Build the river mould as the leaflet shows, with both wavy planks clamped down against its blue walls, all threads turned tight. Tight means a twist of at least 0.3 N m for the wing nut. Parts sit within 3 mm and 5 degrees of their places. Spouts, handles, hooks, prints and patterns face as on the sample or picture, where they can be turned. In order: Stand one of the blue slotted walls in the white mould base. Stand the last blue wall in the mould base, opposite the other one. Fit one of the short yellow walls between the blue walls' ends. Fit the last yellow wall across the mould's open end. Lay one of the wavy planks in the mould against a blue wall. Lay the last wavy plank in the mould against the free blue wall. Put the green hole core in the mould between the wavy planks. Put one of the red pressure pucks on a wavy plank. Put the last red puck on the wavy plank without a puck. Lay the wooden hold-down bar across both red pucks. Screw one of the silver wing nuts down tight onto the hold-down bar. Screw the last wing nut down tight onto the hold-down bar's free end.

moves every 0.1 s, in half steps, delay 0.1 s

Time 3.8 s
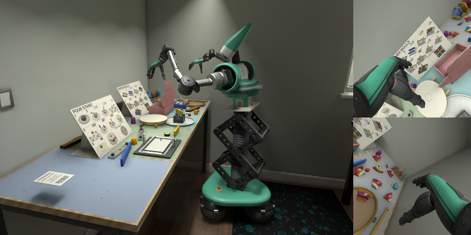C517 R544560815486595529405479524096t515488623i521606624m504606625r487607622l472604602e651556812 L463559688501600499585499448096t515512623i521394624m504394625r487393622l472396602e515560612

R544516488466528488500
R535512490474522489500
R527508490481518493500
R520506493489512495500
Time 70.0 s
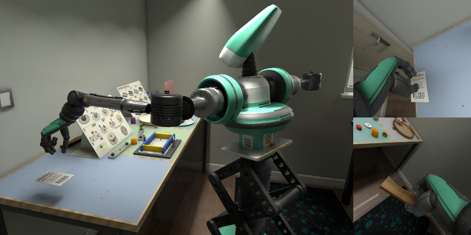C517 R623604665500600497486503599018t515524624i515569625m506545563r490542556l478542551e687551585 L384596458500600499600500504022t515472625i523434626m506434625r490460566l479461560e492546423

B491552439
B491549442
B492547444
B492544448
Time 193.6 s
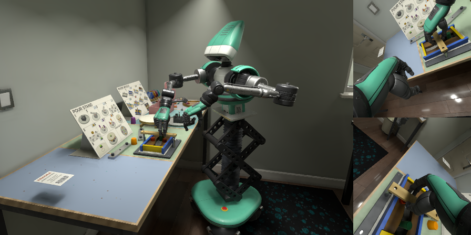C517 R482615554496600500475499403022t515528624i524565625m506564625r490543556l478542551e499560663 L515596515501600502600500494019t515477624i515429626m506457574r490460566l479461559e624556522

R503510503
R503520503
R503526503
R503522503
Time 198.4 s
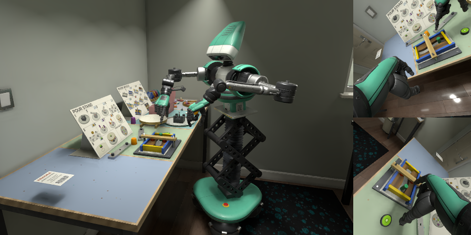C517 R481605589495600499475498403072t515488623i515606623m506544574r490540566l478539560e497554697 L521594528500600501600500494019t515477624i515429626m506457574r490460566l479461559e629556533

hold
hold
hold
hold
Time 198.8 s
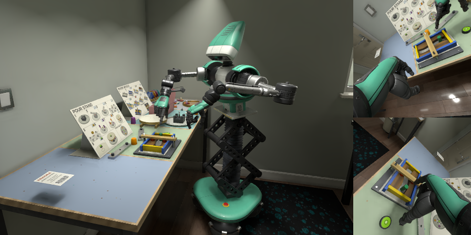C517 R480607586496600500475499403072t515488623i515606623m506544574r490540566l478539560e496555697 L519596525501600502600499494019t515477624i515429626m506457574r490460566l479461559e629556533

hold
hold
hold
hold
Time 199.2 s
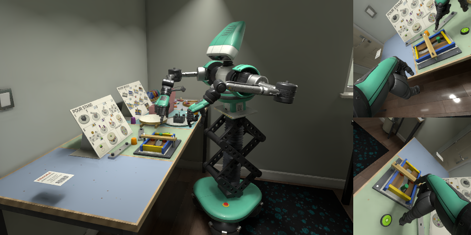C517 R480606587496600500475498403072t515488623i515606623m506544574r490540566l478539560e497554697 L520596527501600502600500494019t515477624i515429626m506457574r490460566l479461559e629556533

hold
hold
hold
hold
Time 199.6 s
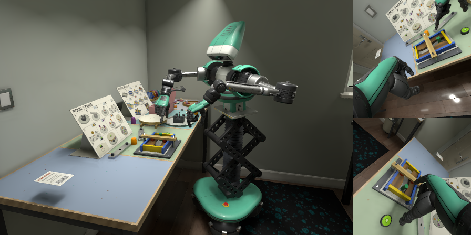C517 R480606587496600500475498403072t515488623i515606623m506544574r490540566l478539560e496554697 L520595527501600502600500494019t515477624i515429626m506457574r490460566l479461559e629556533

hold
hold
hold
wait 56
R503478503t500504501i500490502
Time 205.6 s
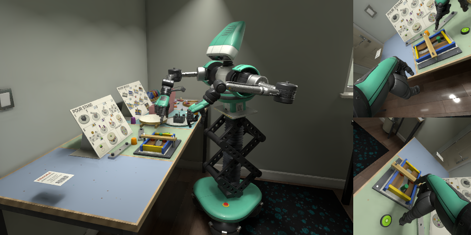C517 R480606587496600500475498403072t515488623i515606623m506544574r490540566l478539560e496554697 L520596527501600502600500494019t515477624i515429626m506457574r490460566l479461559e629556533

R502454507t500509502i500484502
R495430528500506500500t500511501i500483501
R487424554500514500500t500513500i500488500
R475438586500522500500t500511500i500495500e497472569
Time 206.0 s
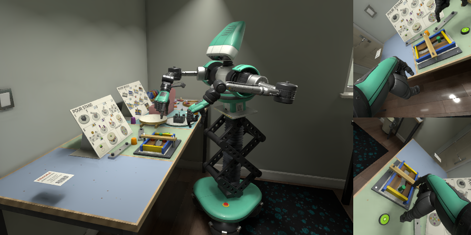C517 R480598589496600500474498404056t515496625i515591625m506544574r490540566l478539560e496551699 L520596526501600502600500494019t515477624i515429626m506457574r490460566l479461559e629556533

R466464611500528498500t500511500i500494500e501478587
R461486624500532498500t500502500i500496500
R461496626500534498500t500506500i500490500m500500498r500500498l501500499
R463502625500534498500t500502500i500499500m501500500r500499500l501500500
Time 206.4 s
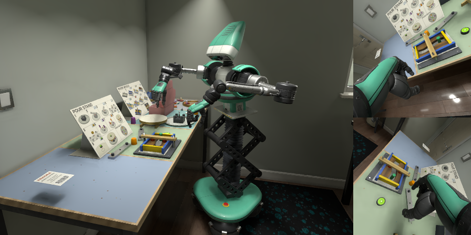C517 R473588610496600500456498410040t515508625i515582625m506544574r490540566l478539560e497546718 L520596527501600502600500494019t515477624i515429626m506457574r490460566l479461559e629556533

R463502625502532499500t500504500r500499500
R465502627502532499500m500500501r500500501e531504582
R467504628502532499500t500502500e539502584
R468502628500532498500e543504576
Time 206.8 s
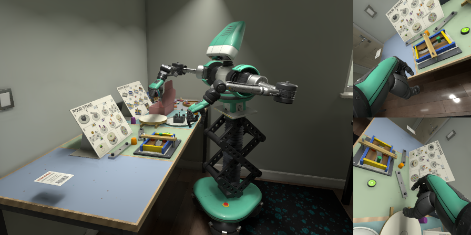C517 R465588635497600501436498423036t515511625i515581625m507544574r490540566l479539559e503547738 L520596527501600502600500494019t515477624i515429626m506457574r490460566l479461559e629556533

R469502626500532498500e546506571
R473502627500532498500
R475502628500532498500
R475502628500534500500
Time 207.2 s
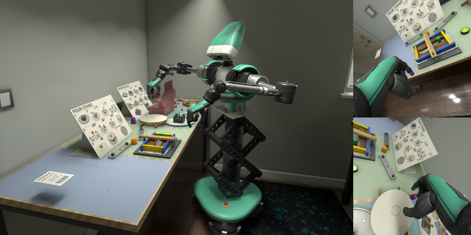C517 R458588662498600501420499440035t515512625i515581625m506544574r490540566l479539559e515548756 L520595527501600502600500494019t515477624i515429626m506457574r490460566l479461559e629556533

R475500628502532500500
R477500628502532499500
R479502629500532498500
R479502629500532500500
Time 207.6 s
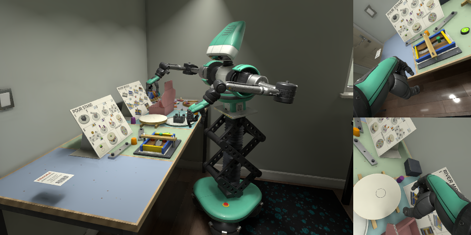C517 R452589688499600501408499460035t515512625i515581625m506544574r490540566l479539559e528550768 L520596527501600502600500494019t515477624i515429626m506457574r490460566l479461559e629556533

R481500629500532500500
R483500628500532500500
R485500628500532500500
R487500629500532500500
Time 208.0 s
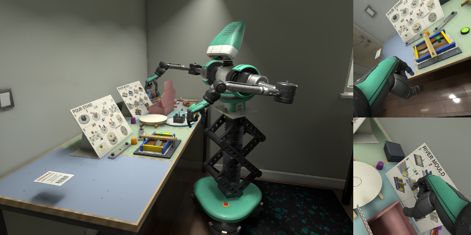C517 R448589715499600501402500482035t515512625i515581625m506544574r490540566l479539559e540552774 L520596527501600502600500494019t515477624i515429626m506457574r490460566l479461559e629556533

R489502629500534498500
R491502630500534498500
R491500630500532500500e507506504
R493500628502532500500e503508503
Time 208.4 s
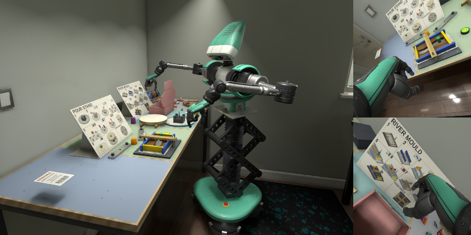C517 R445589742501600500400501506035t515512625i515581625m506544574r490540566l479539559e548552777 L520596527501600502600500494019t515477624i515429626m506457574r490460566l479461559e629556533

R493502628502532500500e496506501
R495498629500532500500e492500500
R499500631500532500500e486500499
R501502630500532500500e481500495
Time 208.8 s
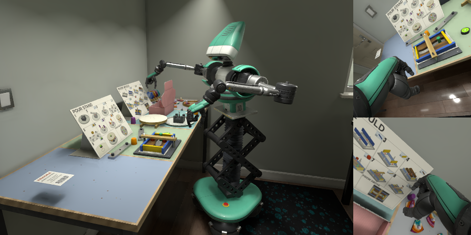C517 R443589768501600500404501529035t515512625i515581625m506544574r490540566l479539559e552553778 L520595527501600502600500494019t515477624i515429626m506457574r490460566l479461559e629557533

R501502628502532500500
R500502628501532502500
R500506628501532502500
R503526622500534500500
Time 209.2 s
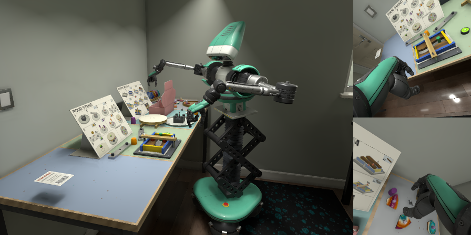C517 R442589796501600500413501550035t515512625i515581625m506544574r490540566l479539559e550553778 L520596527501600502600500494019t515477624i515429626m506457574r490460566l479461559e629557533

R501548612500532500500
R501580587502528500500
R500604560502524500500
R501616531502516500500
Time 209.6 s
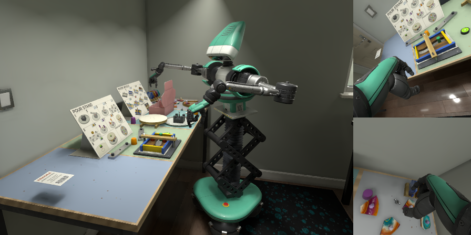C517 R442598819501600498427502568035t515512625i515581625m506544574r490540566l479539559e544553776 L520596527501600502600500494019t515477624i515429626m506457574r490460566l479461559e629557533

R501614511
R502592500501500502500
R502564499
R503534497
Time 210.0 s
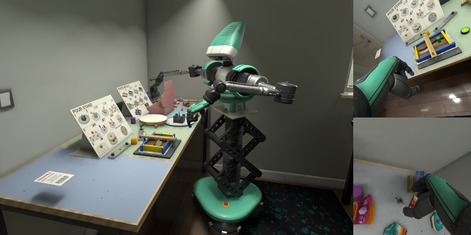C517 R442620823501600499431501573035t515512625i515581625m506544574r490540566l479539559e539556774 L520596527501600502600500494019t515477624i515429626m506457574r490460566l479461559e629557533

hold
hold
hold
hold
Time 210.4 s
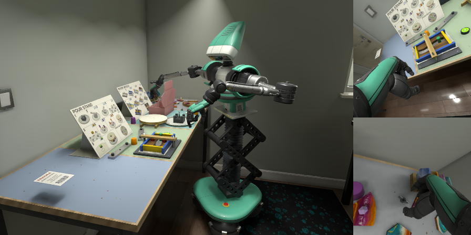C517 R442625823500600499431501573035t515512625i515581625m506544574r490540566l479539559e538556773 L520596527501600502600500494019t515477624i515429626m506457574r490460566l479461559e629557533

hold
R502500499
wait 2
R500518498t500505500i500495500
R500538498
R500548498i500495500
R502544499500500502500t500504500i500495500
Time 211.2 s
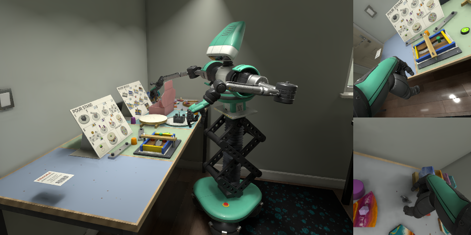C517 R442630822501600499431501573029t515516625i515577625m506544574r490540566l479539559e537557773 L520596527501600502600500494019t515477624i515429626m506457574r490460566l479461559e629557533

R504528499t500504500i500495500
Rt500504500i500495500
Rt500504500i500495500
R502500499t500505500i500495500
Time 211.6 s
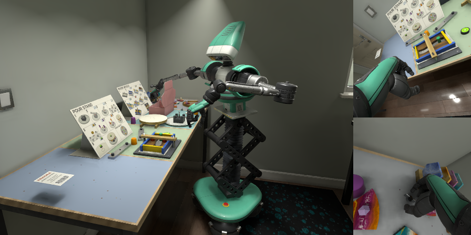C517 R442634822500600499431501573022t515520625i515572625m506544574r490540566l479539559e535559772 L520596527501600502600500494019t515477624i515429626m506457574r490460566l479461559e629557533

Rt500505500i500495500
Rt500505500i500495500
R504500499t500505500i500495500
Rt500505500i500495500
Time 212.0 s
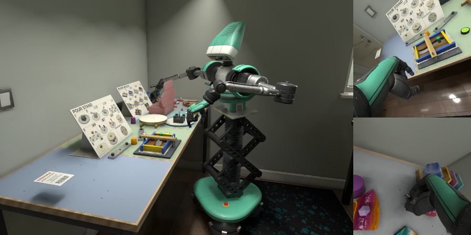C517 R442635822500600499431501573014t515526625i516566626m506544574r490540566l479539559e535559772 L520596527501600502600500494019t515477624i515429626m506457574r490460566l479461559e629557533

Rt500505500i500495500
Rt499505500i500495500
Rt499505500i500495500
hold
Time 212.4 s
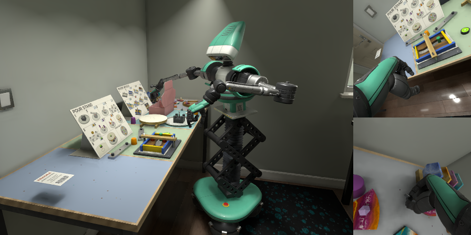C517 R442635822500600499431501573006t515531625i516561626m506544574r490540566l479539559e535559772 L520596527501600502600500494019t515477624i515429626m506457574r490460566l479461559e629557533

Rt501505498i501495498r500500499
Rt502509497i502491497m500500497r500500497l500500498
Rt502511496i502490496
Rt501511497i501490497m500500497r500500497l501500497
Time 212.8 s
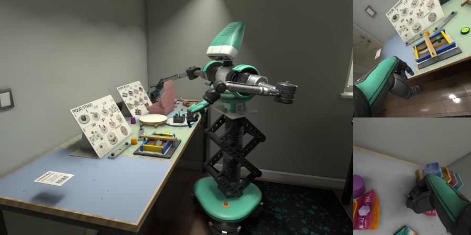C517 R442635822500600499431501573004t515533624i516559625m506544573r490540565l479539558e535559772 L520596527501600502600500494019t515477624i515429626m506457574r490460566l479461559e629557533

R504496499i501489496m500500497r500500497
R505478497t501507498i501493498m500500497r500500497l501500498
R506454493t501505499i501495499m500500497r500500497l500500498
R505422487m500500497l500500498
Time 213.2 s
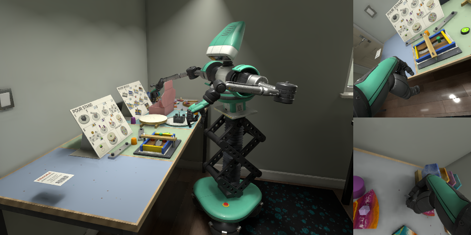C517 R442632822500600499431501573004t515533624i516559625m506544569r490540561l479539556e536559772 L520596527501600502600499494019t515477624i515429626m506457574r490460566l479461559e629557533

R507396479500496500500r500501498l500501498
R509384463500482500500i501494498l500501499
R511386445500468500500t501507498i501493497m500500499l500501499
R512396425500462500500t501509497i501492497m500500498r500501499l500501499
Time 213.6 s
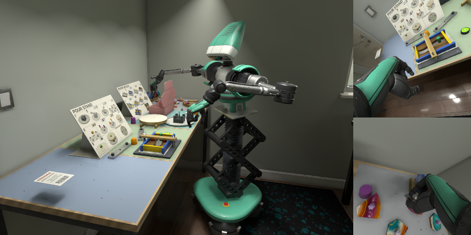C517 R443610816499600499426500567004t515532625i516559626m506544567r490540559l479540554e544554776 L520596527501600502600499494019t515477624i515429626m506457574r490460566l479461559e629557533

R512406408498460500500t501510497i501491497m500501497r500501498l500501498
R513418396498460500500t501511497i501490497
R513428390498458500500t501511497i501489497r499501498e512502503
R514436386498458500500m500500499e500506500
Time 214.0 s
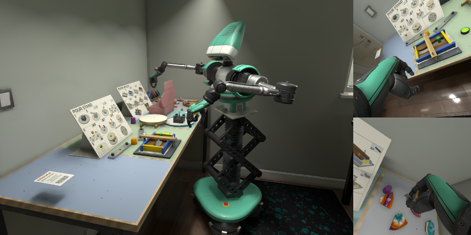C517 R445591797500600500410500544004t515533624i516559625m506545564r490541557l478541552e554551779 L520596527501600502600499494019t515477624i515429626m506457574r490460566l479461559e629557533

R511440381498458500500i502489496r499501499
R507446378498460500500m500500499r500501499l500500499
R502454373498460500500
R499466370498458500500
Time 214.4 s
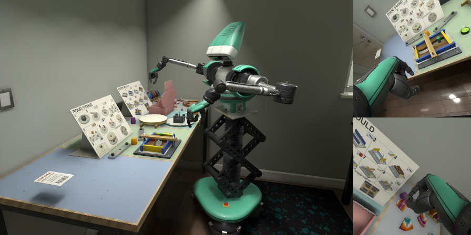C517 R447579773499600500401499517003t515533624i516558625m506545563r490542556l478542551e556552779 L520596527501600502600499494019t515477624i515429626m506457574r490460566l479461559e629557533

R496476367498458500500
R492486366498460500500
R491492368498460500500t501510497i501491497
R489494368498460500500t501509498i501492498
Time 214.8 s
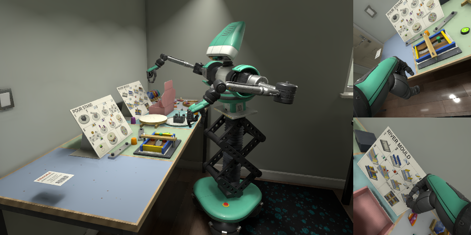C517 R445574746500600500401500488003t515533624i516558625m506545563r490543556l478542551e550551778 L520596527501600502600500494019t515477624i515429626m506457574r490460566l479461559e629557533

R489496368498460500500t501507498i501494498
R489496370500460502500t501505499i501495499m500500502r500500501l501500501
R489494370500460502500m500499503r500499502l501499502e415492459
R489494370500460500500
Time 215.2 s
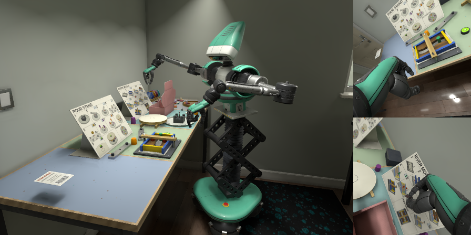C517 R442573718500600499408500460004t515533624i516559626m506545564r490543556l478541551e537551773 L520596527501600502600499494019t515477624i515429626m506457574r490460566l479461559e629557533

R489492370498460501500r500499502l500499502
R490498372498462501500t501506498i501493497m500500501r500500501l500500501
R490496382500466502500i501494498
R494496408500472500500i500495498
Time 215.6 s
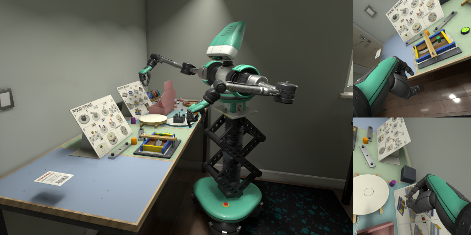C517 R440572691500600499423499436004t516532624i516559625m506544566r490542559l478540553e522550763 L520596527501600502600499494019t515477624i515429626m506457574r490460566l479461559e629557533

R497498435500480500500i500494498e456494452
R501500469498490501500
R502498490t501505499i501495499
hold
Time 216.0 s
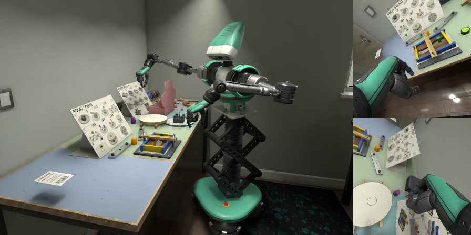C517 R438571679500600499432499427004t516533624i516559625m506544566r490542559l478541553e514549755 L520596526501600502600500494019t515477624i515429626m506457574r490460566l479461559e629556533

hold
hold
hold
R503500503
R505502505
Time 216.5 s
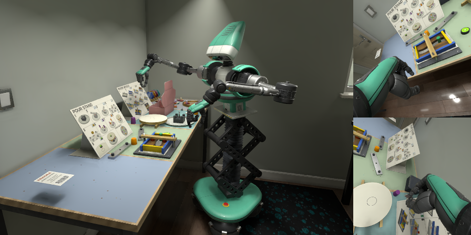C517 R438571679500600499432499427004t516533624i516559626m506544566r490542559l478541553e514549756 L520596527501600502600499494019t515477624i515429626m506457574r490460566l479461559e629556533

hold
hold
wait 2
B501505501
B502514502
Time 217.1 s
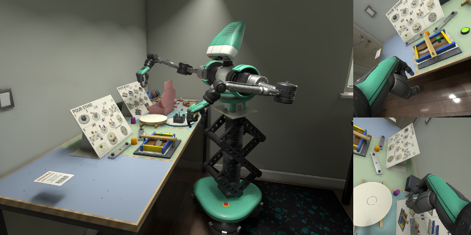C517 R438571680500600499432499427004t516533624i516559626m506544566r490542559l478541553e515549756 L520596527501600502600500494019t515477624i515429626m506457574r490460566l479461559e629556533

B503525504
B505534506
B506543507
R504498493502500500500 B507551508
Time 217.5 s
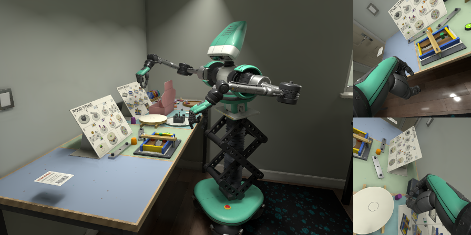C517 R440572670500600498432499426004t516533624i516559626m506544566r490542559l478541553e515549746 L523595518501600502600499495019t515477624i515429626m506457574r490460566l479461559e632556525

B508557509
B508561512
B507565514
B508567512
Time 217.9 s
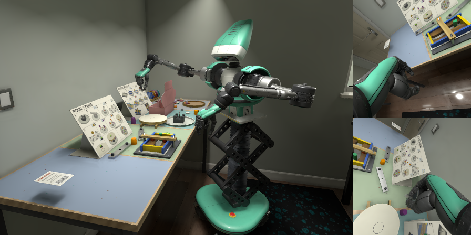C517 R442571645500600498434499425004t516533624i516559626m506544566r490542559l478541553e515549720 L529594494501600501600499498019t515477624i515429626m506457574r490460566l479461559e638556503

B509567510
B510565510
B510560509
B509554509
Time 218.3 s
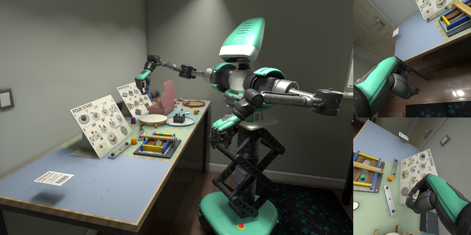C517 R449571609500600500437499422004t516533624i516559626m506544566r490542559l478541553e517549689 L541596462500600502600500501019t515477624i515429626m506457574r490460566l479461559e648556477

B507548508
B506541507
B505532505
B503523504
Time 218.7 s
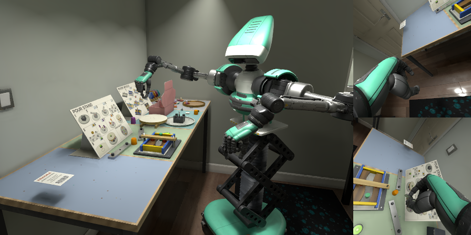C517 R452571585500600499439499421004t516533624i516559626m506544566r490542559l478541553e520548666 L548596440500600502600500504019t515477624i515429626m506457574r490460566l479461559e655556457

B502512502
hold
hold
hold
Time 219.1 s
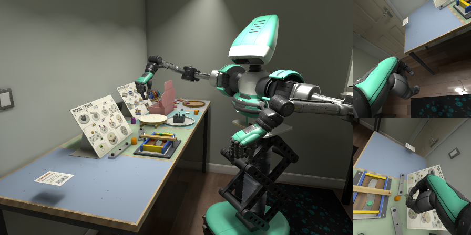C517 R454571578500600499439499421004t516533624i516559626m506544566r490542559l478541553e521548660 L550596434500600502600500504019t515477624i515429626m506457574r490460566l479461559e657556451

hold
hold
Rt500504499i501494498m500500501r500500501l501500501
hold
